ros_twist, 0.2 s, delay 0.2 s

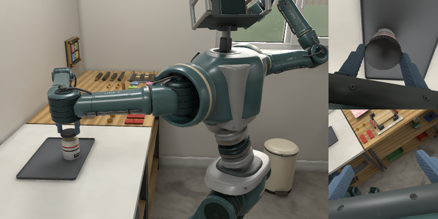R 182 -443 470, 72 19 -67, 20 -98 -6, 110. L 519 264 123, -1 1 -100, 91 41 -1, 60. Base. Camera -408 942 633, 54 -76 -36, -81 -59 1

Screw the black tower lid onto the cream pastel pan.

right_twist: {linear: {x: 0.000, y: 0.000, z: 0.000}, angular: {x: 0.00, y: 0.00, z: 0.00}}
right_gripper: {position: 0.110}
left_twist: {linear: {x: 0.016, y: -0.019, z: -0.003}, angular: {x: 0.00, y: -0.01, z: 0.12}}
left_gripper: {position: 0.051}
cmd_vel: {linear: {x: 0.000, y: 0.000}, angular: {z: 0.00}}
